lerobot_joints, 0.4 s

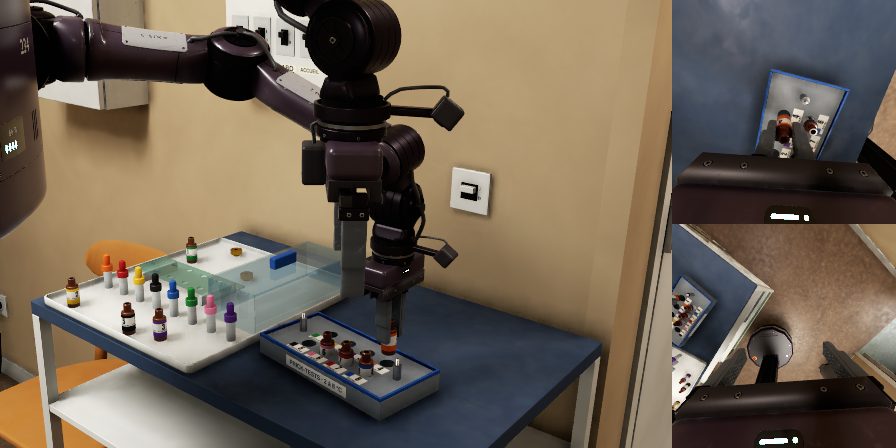R joints 135 33 -130 99 -73 35 148, 505 -201 355, 0 0 -100, 0 -100 0, 110. L joints 86 19 -114 56 -67 11 88, 602 184 89, 0 0 -100, -66 -75 0, 22. Torso joints 888. Base. Camera 452 -897 620, 6 95 -31, 100 -5 2
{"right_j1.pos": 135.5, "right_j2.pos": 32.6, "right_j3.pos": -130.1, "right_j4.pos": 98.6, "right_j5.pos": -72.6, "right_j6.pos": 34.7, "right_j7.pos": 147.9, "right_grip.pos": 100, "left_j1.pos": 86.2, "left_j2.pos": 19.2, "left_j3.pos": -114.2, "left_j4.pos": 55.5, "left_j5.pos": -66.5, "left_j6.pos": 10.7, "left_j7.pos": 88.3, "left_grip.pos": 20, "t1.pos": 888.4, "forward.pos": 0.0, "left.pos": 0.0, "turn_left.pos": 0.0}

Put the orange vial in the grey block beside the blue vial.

{"right_j1.pos": 135.5, "right_j2.pos": 32.6, "right_j3.pos": -130.1, "right_j4.pos": 98.5, "right_j5.pos": -72.6, "right_j6.pos": 34.7, "right_j7.pos": 147.9, "right_grip.pos": 100, "left_j1.pos": 85.8, "left_j2.pos": 19.3, "left_j3.pos": -114.3, "left_j4.pos": 55.4, "left_j5.pos": -66.2, "left_j6.pos": 10.5, "left_j7.pos": 88.1, "left_grip.pos": 0, "t1.pos": 888.3, "forward.pos": -0.1, "left.pos": 0.0, "turn_left.pos": 0.0}
